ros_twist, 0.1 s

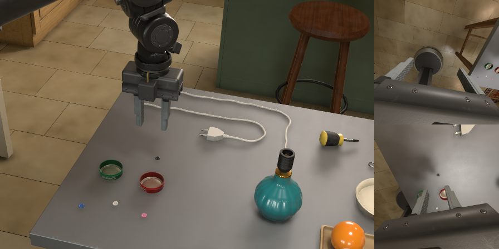R 458 -515 108, 1 -1 -100, 0 -100 1, 40. L 454 -50 279, 0 0 -100, 0 -100 0, 110. Camera -395 -759 739, 80 16 -58, 23 -97 5

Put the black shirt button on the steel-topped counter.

right_twist: {linear: {x: -0.004, y: 0.004, z: 0.012}, angular: {x: 0.00, y: 0.00, z: 0.00}}
right_gripper: {position: 0.040}
left_twist: {linear: {x: 0.000, y: 0.000, z: 0.000}, angular: {x: 0.00, y: 0.00, z: 0.00}}
left_gripper: {position: 0.110}
